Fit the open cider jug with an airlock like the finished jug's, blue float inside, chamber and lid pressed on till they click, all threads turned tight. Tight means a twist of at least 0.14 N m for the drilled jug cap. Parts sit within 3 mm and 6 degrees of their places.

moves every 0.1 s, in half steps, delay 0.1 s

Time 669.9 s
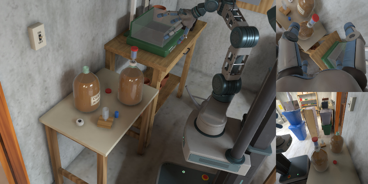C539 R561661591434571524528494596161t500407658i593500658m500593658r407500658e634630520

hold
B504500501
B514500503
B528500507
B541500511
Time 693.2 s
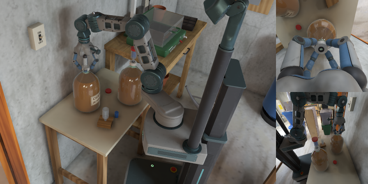C539 R448714560500600500402500481041t500466658i529500658m500526658r470500658e514636536

Rt500507498i492500497m500491496r509500496
Rt500510496i486500494m500486493r515500494
R500500500500510500500t500511496i484500493m500484492r517500493
R500500500500536500500m500485493r516500494
R500498502500562500500e502500502
R500498502500588500500i486500494
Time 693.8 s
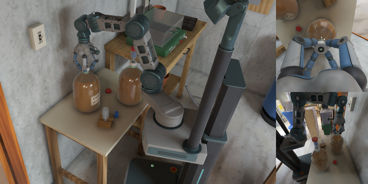C539 R448714561500600500400500492038t500468657i528500657m500525657r472500657e514636536

R502500502500602502500
R502500500500608500500
R502500500500610500500
R502500500500610500500
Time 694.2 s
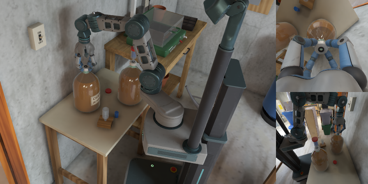C539 R448714561500600500419500559038t500468657i528500657m500525657r472500657e514635535

R502500500500610500500
R502500500500608500500
R500500498500608500500e499498494
R500500498500610500500
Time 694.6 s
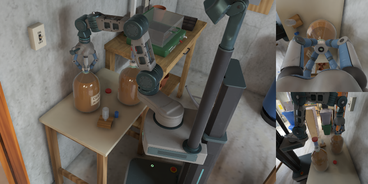C539 R448715562500600500488500599038t500468657i528500657m500525657r472500657e513634533

R500500498500610500500
R500500498500610500500
R500500498502608500500
R498500498502608500500
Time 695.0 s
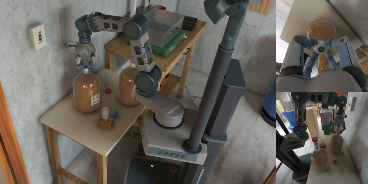C539 R449715561501600499564500577038t500468657i528500657m500525657r472500657e512634531

R498500498502602502500
R498500498500586502500
R496500500500566500500
R496500500500548500500
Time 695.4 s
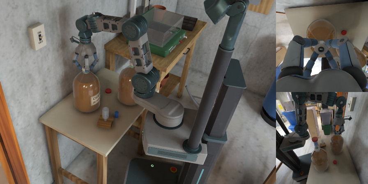C539 R449715561500600500599500514038t500469657i528500657m500525657r472500657e511633527

R496500500502532500500e500500500
R496500500502516500500
R500500500500500500500t500508497i485501494r516501493
hold
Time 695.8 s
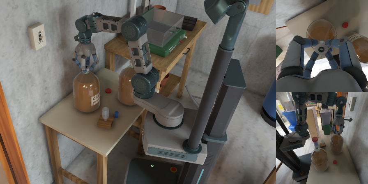C539 R449715561500600500599500490037t500469657i528500657m500525657r472500657e511633527

Ri485501494r516501493
Ri485501494r516501493
Ri485502494r516502493
Ri485502494r516502493
R500500500500506500500i485502494r516502493
R500500500500514500500i485502494r516502493
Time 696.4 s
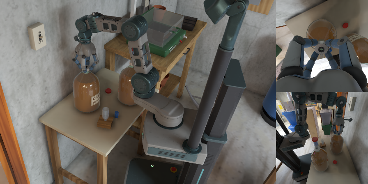C539 R449715561500600500600500492037t500469657i528500657m500525657r472500657e511633527

R500500500500514500500i485502494r516502493
Ri485502494r516502493
Ri485502494r516502493
Ri485502494r516502493
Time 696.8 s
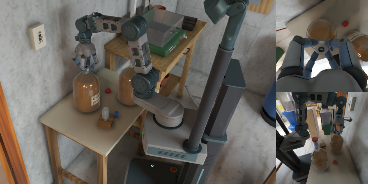C539 R449715561500600500599500486037t500469657i528500657m500525657r472500657e511633527

Ri486502494m500486494r515502493
Rt500504499i493501497m500493497r507501497
Rt500499500i501500500m500501500r499500500
Rt500497500i502500500m500502500r498500500
Rt500496500i504500500m500504500r496500500
Rt500490500i512500500m500514500r489500500
Ri511500500m500514500r488500500
Rt500496500i508500500m500511500r492500500
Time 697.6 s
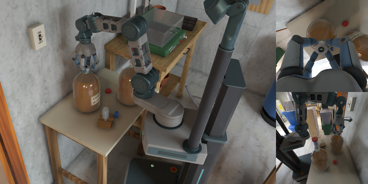C539 R449715561500600500599500485047t500464657i532500657m500530658r467500657e511633527

Rm500504500
R500488500
R500468500
R501450490498490498500t500500501
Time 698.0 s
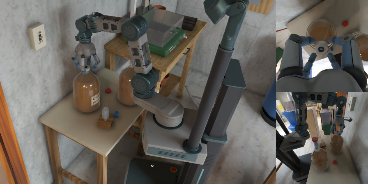C539 R449714561500600500599500485062t500460657i540500657m500540658r459500658e511633527

R507438475497472496500
R511438459495452493500
R518446448493440491500
R523458446493434489500
